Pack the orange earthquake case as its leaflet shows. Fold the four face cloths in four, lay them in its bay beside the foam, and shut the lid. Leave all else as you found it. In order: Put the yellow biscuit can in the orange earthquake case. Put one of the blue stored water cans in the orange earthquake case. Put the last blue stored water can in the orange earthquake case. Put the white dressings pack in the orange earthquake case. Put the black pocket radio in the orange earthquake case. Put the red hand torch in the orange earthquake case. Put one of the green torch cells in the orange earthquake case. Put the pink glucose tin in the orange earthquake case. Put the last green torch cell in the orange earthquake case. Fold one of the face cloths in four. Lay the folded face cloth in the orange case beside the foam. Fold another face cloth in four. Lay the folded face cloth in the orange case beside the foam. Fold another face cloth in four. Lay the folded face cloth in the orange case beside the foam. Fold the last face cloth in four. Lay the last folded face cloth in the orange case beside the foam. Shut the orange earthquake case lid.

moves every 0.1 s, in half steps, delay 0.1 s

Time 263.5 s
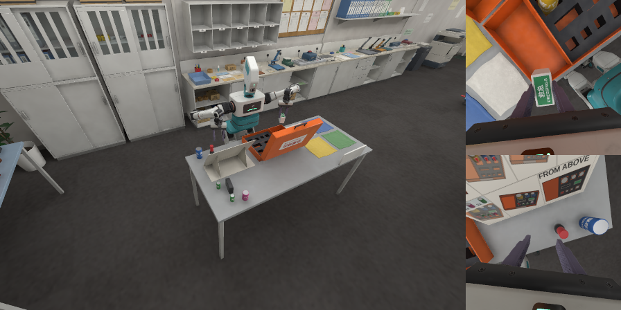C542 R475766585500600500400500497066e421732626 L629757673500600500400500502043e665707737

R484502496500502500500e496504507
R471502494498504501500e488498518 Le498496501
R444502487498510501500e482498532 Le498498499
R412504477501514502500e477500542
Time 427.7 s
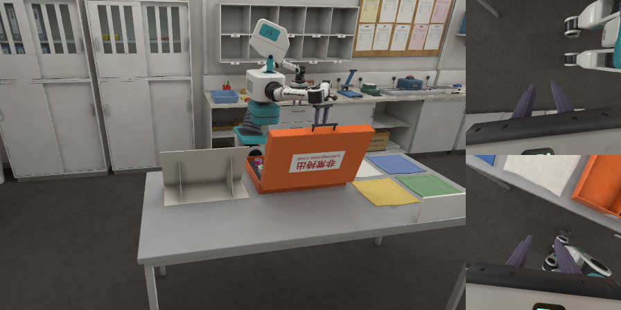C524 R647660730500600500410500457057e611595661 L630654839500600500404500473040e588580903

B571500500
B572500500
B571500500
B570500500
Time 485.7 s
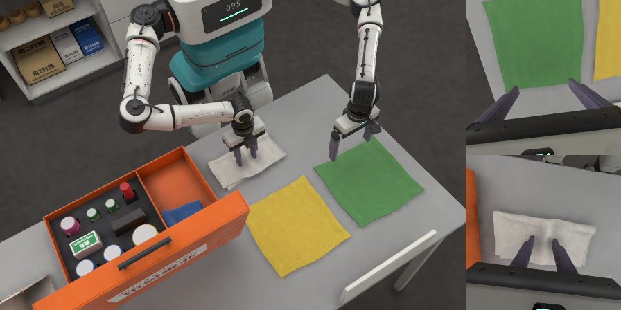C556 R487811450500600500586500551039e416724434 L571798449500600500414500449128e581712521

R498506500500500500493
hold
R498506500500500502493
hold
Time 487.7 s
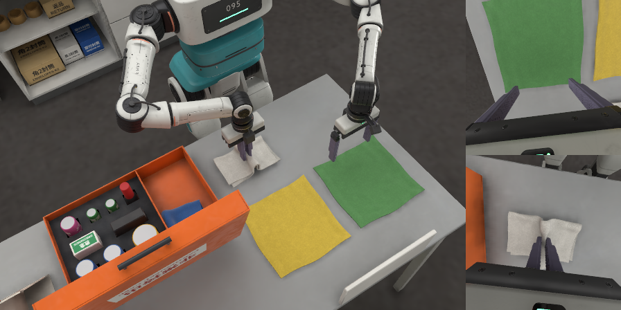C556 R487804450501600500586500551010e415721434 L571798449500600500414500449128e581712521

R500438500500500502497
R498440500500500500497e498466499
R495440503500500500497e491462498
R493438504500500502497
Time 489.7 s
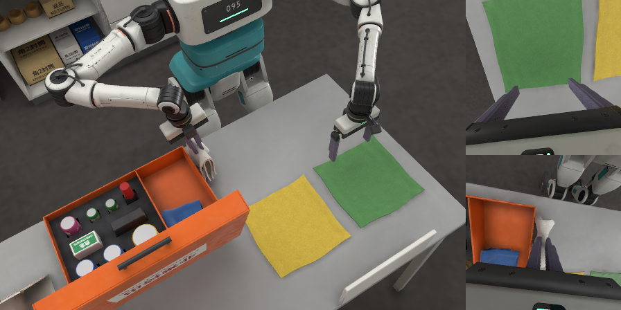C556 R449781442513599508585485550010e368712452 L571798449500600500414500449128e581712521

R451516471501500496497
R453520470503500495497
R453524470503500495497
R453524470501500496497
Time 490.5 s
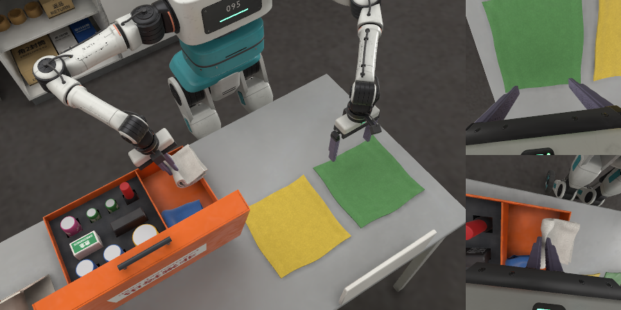C556 R428791430519597511584478550010e356713466 L571798449500600500414500449128e581712521

R466544480498500500497
R471546483499500502497
R478542485497502505497
R485536489497500505497
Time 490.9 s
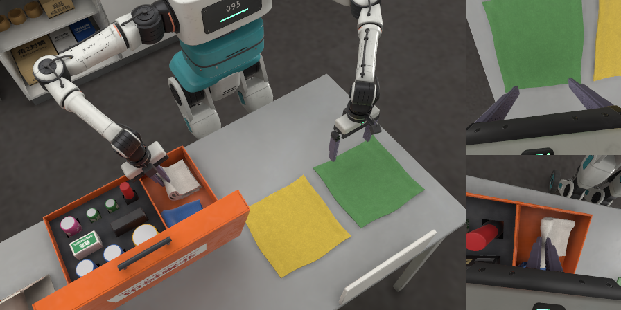C556 R421801426518598511584479550010e355713467 L571798449500600500414500449128e581712521

R488526493497500503500
R493514496
hold
hold
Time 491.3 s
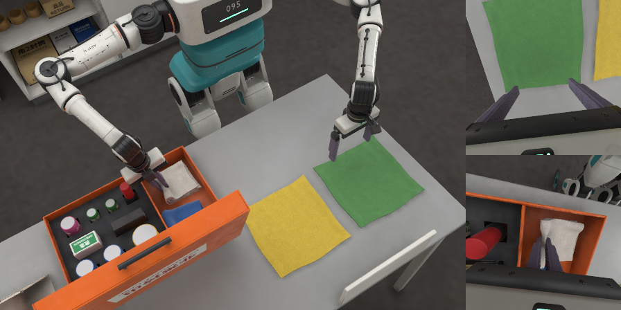C556 R419806424516598509584481550010e356714466 L571798449500600500414500449128e581712521

hold
R500500500500500500522
hold
hold
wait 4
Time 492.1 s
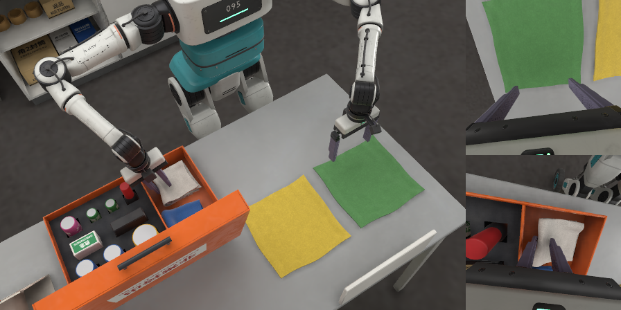C556 R419806424516598509584481550032e356714466 L571798449500600500414500449128e581712521

R498498499499500502500
R495496497497500505500
R492490494496500507500
R488486493496500507500
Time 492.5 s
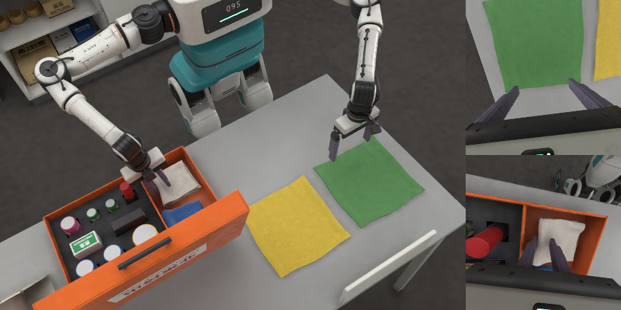C556 R418805424514599508585484550032e356714466 L571798449500600500414500449128e581712521

R486482493496500507500
R488474493496500509500
R492462494495500512500
R502446500493500512500
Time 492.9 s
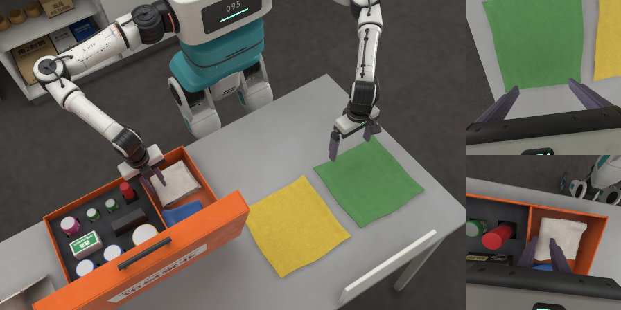C556 R415800422508600505586491551032e355713467 L571798449500600500414500449128e581712521

R513430509493500512500
R527422518494500510500
R541418525
R534436522
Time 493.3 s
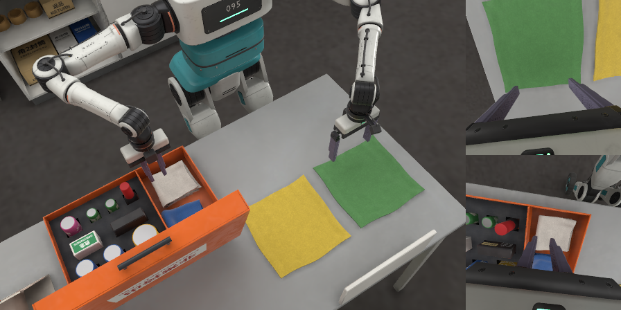C556 R420784425500600499586500551032e356712466 L571798449500600500414500449128e581712521

R517470512
hold
hold
hold
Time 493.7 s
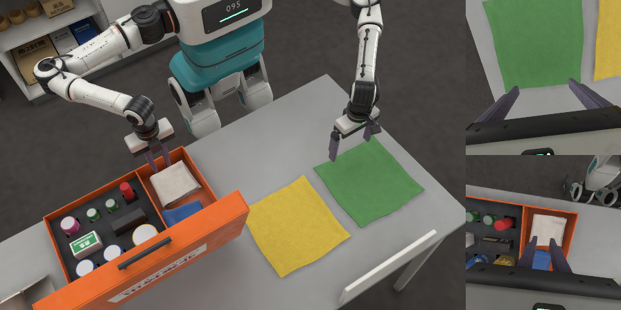C556 R423778427500600499586500551032e358712464 L571798449500600500414500449128e581712521

R521502501500500500540 L500502500
R544504501500500500540 L500504500
R564506500500500500540 L500508500
R577508501500500500540 L500508500
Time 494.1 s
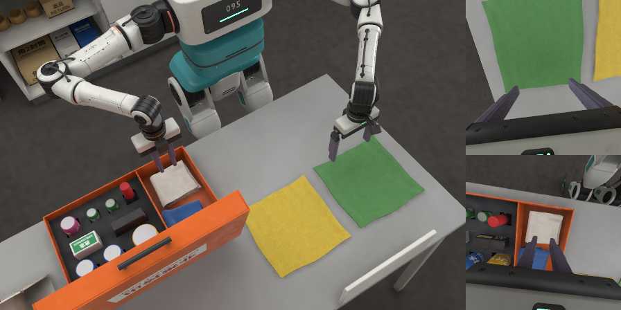C556 R429778427500600500586500551035e360712460 L571799449500600500414500449128e581712521

R583508502500500500540 L500508500
R585508501500500500540 L500510500
R585508501500500498540 L500510500
R585508501500500498540 L500508500
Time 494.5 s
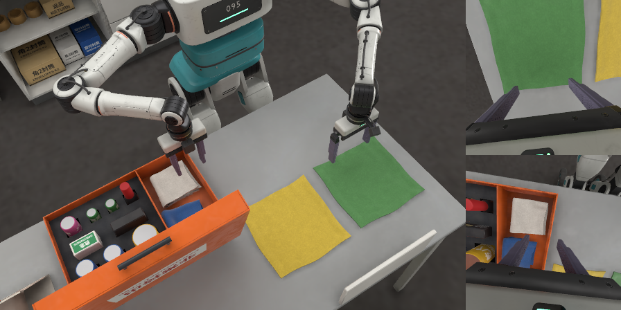C556 R448780427499600500586501551072e374714448 L570801449500600500414500449128e581713521

R583508502500500498540e573500461 L500508500
R582510500500500498531e576502467 L502508500
R582512492e573506471 L502506500
R579520484 L500506498
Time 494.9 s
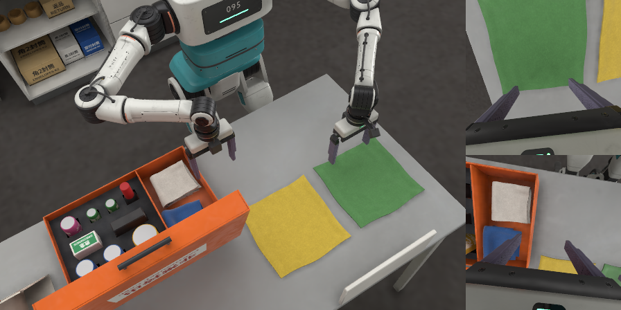C556 R466782427500600500586500551112e390716439 L571802449500600500414500449128e581715521

R577526479 L498510500
R579526476 L500508500
R576526475 L500510500
R576526475 L500510500
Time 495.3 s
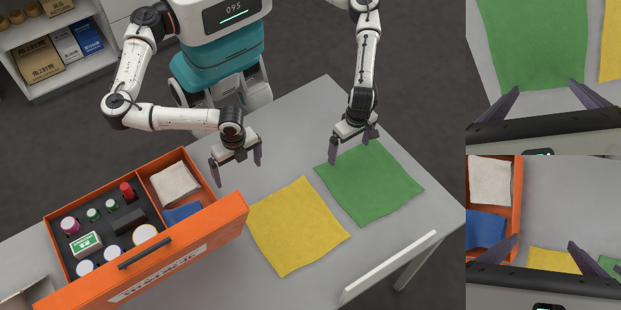C556 R483788422500600500586500551128e407718435 L571804449500600500414500449128e581716520

R576528475 L500508500
R576528475 L500508502
R572530476 L500508500
R564536476 L500508500
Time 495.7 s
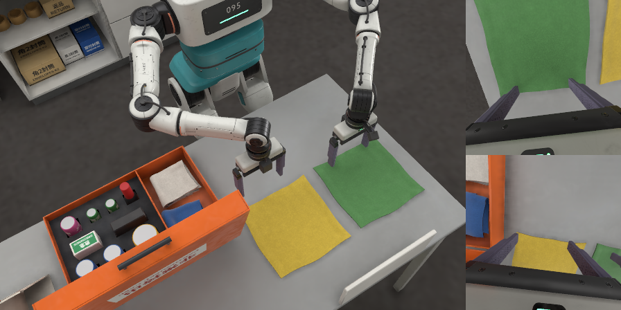C556 R500794416500600500586500551128e425721434 L570806449500600500414500449128e580717520

R546548478 L500508500
R527556483 L500506500e497496497
R512552491 L500506500
R503542495 L500506500
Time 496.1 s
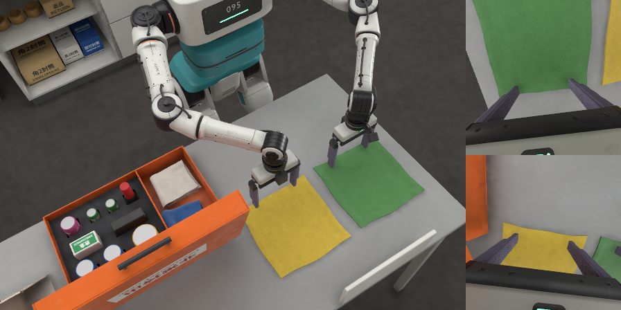C556 R509804412500600500586500551128e438725437 L571808449500600500414500449128e580717520

R498532499 L500512500
R500522498 L500516500
R500516500500500500500 L500516500
R500512500 L500512500
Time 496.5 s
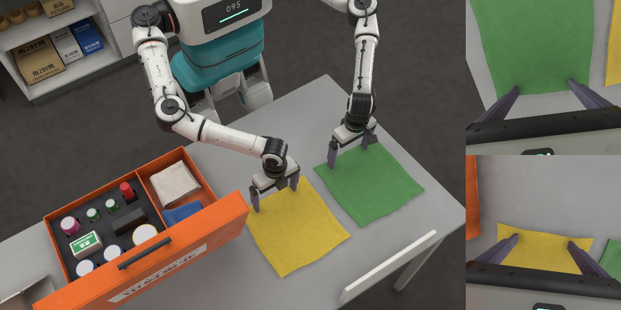C556 R509811412500600500586500551128e439729438 L571811449500600500414500449128e580719519

R500506500
R500504500 L500504500
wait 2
R494504510 L494504510
R487504522 L487504522
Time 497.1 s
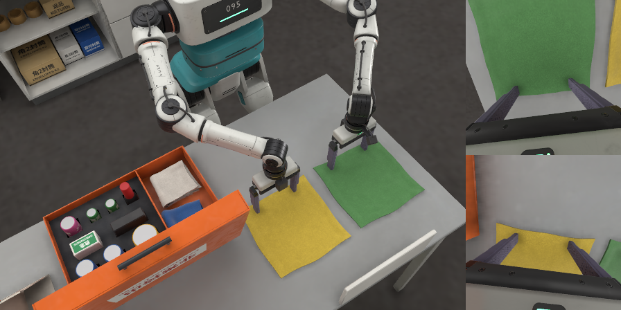C556 R509811412500600500586500551128e440729438 L571811449500600500414500449128e579719519

R478504534 L480504534
R473504542 L475504541
R472504544 L472504546
R472504544 L472504546e518486522
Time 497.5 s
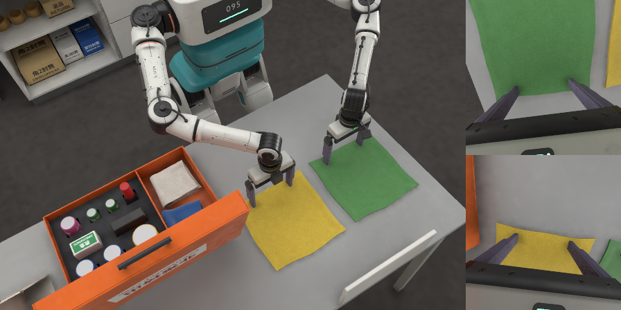C556 R505811418501600499586500551128e433729437 L567811455500600499414500449128e583718524

R470504545 L472504546
R470504545 L474504546
R472504546 L474504546
R472504546 L472504546
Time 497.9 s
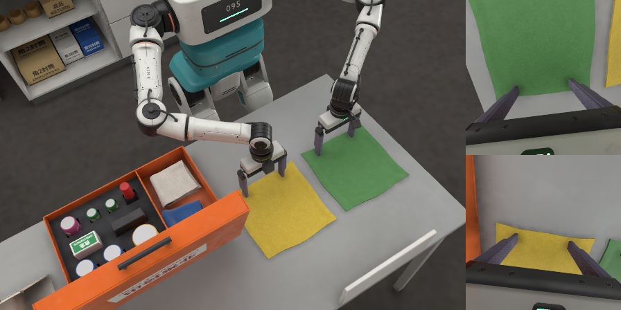C556 R499811427501600499586500551128e426729436 L561811464501600499414500449128e587715529

R470504545 L472504546
R470504545 L473504548
R470504545 L473504548
R472504546 L472504546e508496515
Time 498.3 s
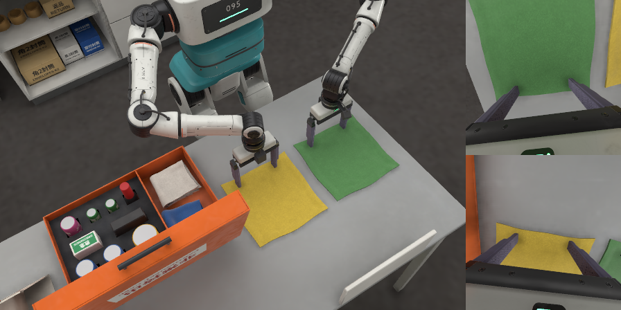C556 R494811437501600499586500551128e420730436 L556811474501600499414500449128e590714534

R472504546 L472504546e508494515
R470504547 L474504546e508494515
R470504545 L474504546
R472504544 L472504546
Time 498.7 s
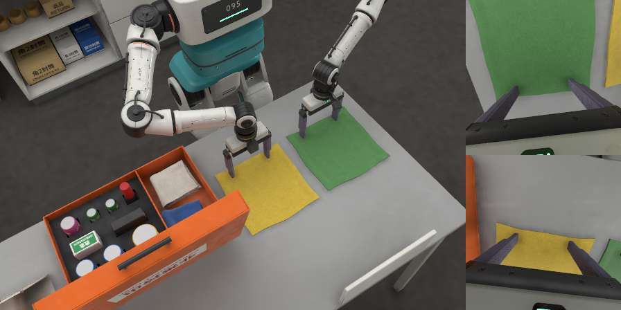C556 R488811446501600499586500551128e415730436 L550811483500600499414500449128e592713537

R473504542 L474504544
R474504537 L479504538
R479504530 L481504532
R485504522 L486504526
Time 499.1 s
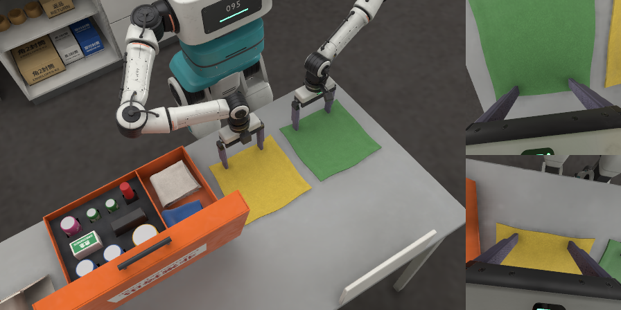C556 R483811455501600499586500551128e411731436 L545811491501600499414500449128e594713540

R491504515 L492504516
L498504507
hold
hold
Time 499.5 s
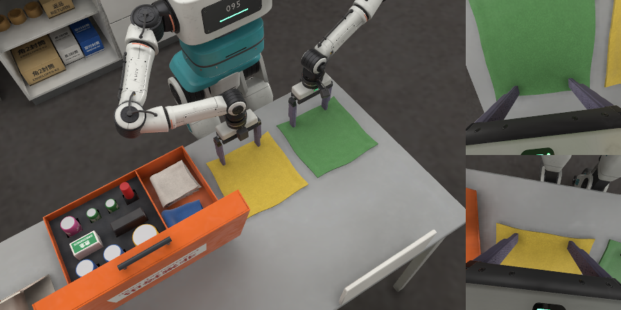C556 R481811458500600500586500551128e410732436 L543811495500600499414500449128e594713541

R498488500 L500488502
R498470500 L500470502
R500462500 L500462500
R500464500 L500464500e501474504
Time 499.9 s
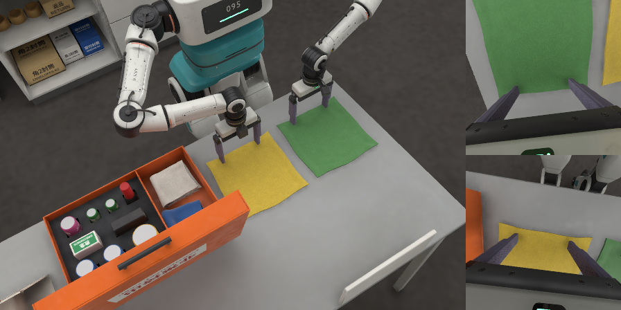C556 R481807458500600500586500551128e410730436 L543807495500600500414500449128e594712542

R500478500 L500478500
R500492498
hold
hold
R499498494500492500493 L496498493500508500493
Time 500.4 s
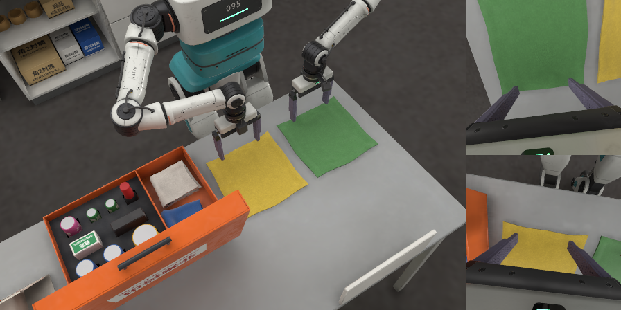C556 R481803458500600500586500551128e410728436 L543803495500600500414500449128e595709542

R497496486500482500500 L491496482500518500500
R495494479500474500500 L485492473500526500500
R494492475500468500500 L482490468500530500500
R491490473500466500493 L481490466500534500493
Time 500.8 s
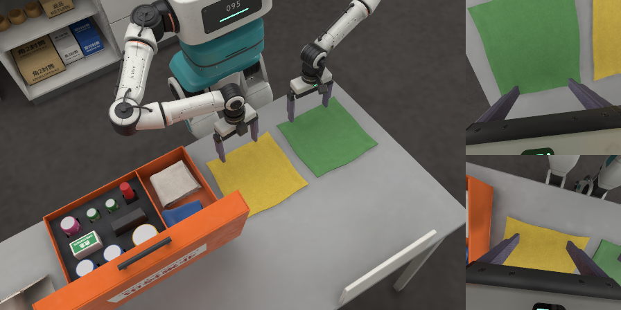C556 R481802455500600500579500561121e408727436 L541802491500600500408500460121e593708539

R491490473500466500500 L481492466500534500500
R491490471500466500493 L479492466500534500493
R491492471500466500500 L479492466500534500500
R491492473500466500493 L481490466500534500493
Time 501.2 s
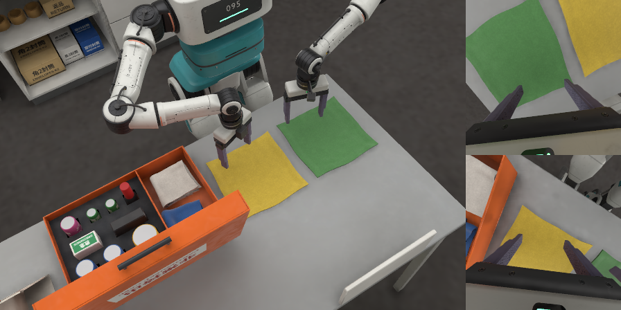C556 R479800449500600500561500579107e405724436 L537800484500600500401500485107e589708531

R493492473498466500500 L481490466498534500500
R493490473498466500493 L481490466498534500493e481492474
R491490473500466500500 L482492468500534500500e479490472
R491492473500466500493 L481492466500534500493
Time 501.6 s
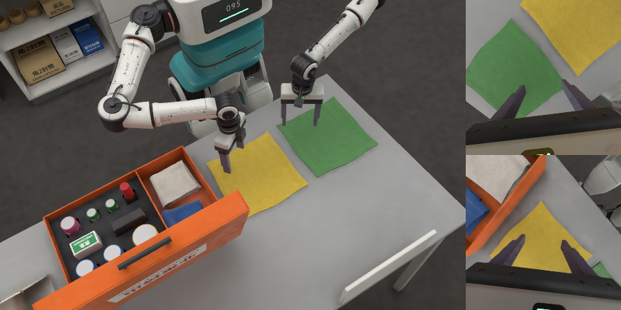C556 R477798443500600500538500593093e402722436 L532798476500600500401500511093e585707525

R493492473500466500500e492486500 L481492466500534500500
R493492473500466500493 L481492466500534500493
R493496473500468500500 L479496464498534500500
R495502472500466500493 L479502464498532500493
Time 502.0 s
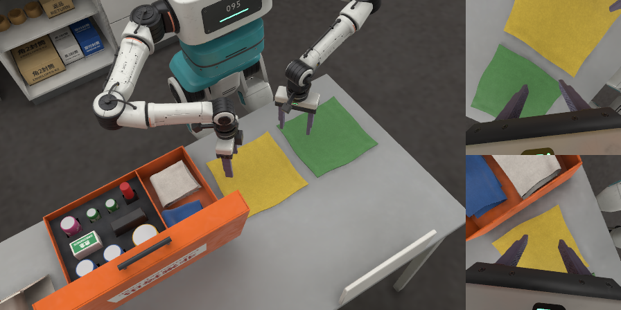C556 R475796437500600500513500599079e400720436 L528796469500600501407500537079e579707519

R498506474500466500500 L480506462500532500500
R498508476500466500493 L480508462500534500493
R498508474498466500500 L480508462498534500500
R498508474498466500493 L482508459498534500493
